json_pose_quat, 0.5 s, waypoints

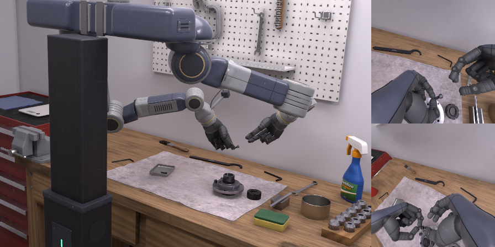R 530 -167 199, -56 59 -59, 83 38 -40, 18, tips 15 30 124, 23 63 125, 6 63 125, -10 40 66, -21 39 60. L 492 -128 149, -1 -71 -70, -83 -38 40, 0, tips 17 -37 106, 19 -53 109, 7 -45 65, -10 -43 57, -22 -41 52. Base. Camera -932 -956 677, 78 57 -26, 60 -80 4
{"right": {"position": [0.530, -0.167, 0.199], "rotation": [0.449, -0.552, -0.700, -0.065], "gripper": 0.018, "thumb": [0.015, 0.030, 0.124], "index": [0.023, 0.063, 0.125], "middle": [0.006, 0.063, 0.125], "ring": [-0.010, 0.040, 0.066], "little": [-0.021, 0.039, 0.060]}, "left": {"position": [0.492, -0.128, 0.149], "rotation": [0.344, 0.813, -0.436, 0.177], "gripper": 0.000, "thumb": [0.017, -0.037, 0.106], "index": [0.019, -0.053, 0.109], "middle": [0.007, -0.045, 0.065], "ring": [-0.010, -0.043, 0.057], "little": [-0.022, -0.041, 0.052]}, "base": [0.000, 0.000, 0.000]}

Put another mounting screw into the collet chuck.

{"right": {"position": [0.522, -0.161, 0.191], "rotation": [0.449, -0.553, -0.699, -0.065], "little": [-0.020, 0.039, 0.059]}, "left": {"position": [0.494, -0.130, 0.151], "rotation": [0.344, 0.812, -0.437, 0.177], "thumb": [0.017, -0.041, 0.104], "index": [0.019, -0.050, 0.107], "ring": [-0.011, -0.042, 0.057], "little": [-0.021, -0.041, 0.052]}}
